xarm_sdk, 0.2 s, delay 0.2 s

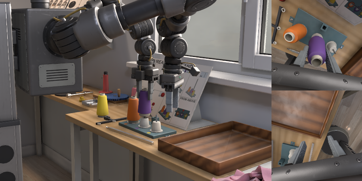R 432 -259 167, 0 0 -100, -79 -62 0, 60. L 484 21 147, 0 0 -100, 39 -92 0, 45. Base. Camera -324 -1345 482, 48 86 -19, 87 -49 1
right.set_servo_cartesian([432.0, -258.8, 167.4, -179.9, -0.1, -52.0])
right.set_gripper_position(461)
left.set_servo_cartesian([484.0, 21.1, 146.6, -180.0, 0.0, 22.7])
left.set_gripper_position(347)
base.move(0.0, 0.0, 0.0)

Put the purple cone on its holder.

right.set_servo_cartesian([432.2, -258.8, 167.2, -179.9, -0.1, -52.0])
left.set_servo_cartesian([484.2, 20.1, 102.0, -180.0, 0.0, 22.7])
left.set_gripper_position(271)
base.move(0.1, 0.0, 0.0)
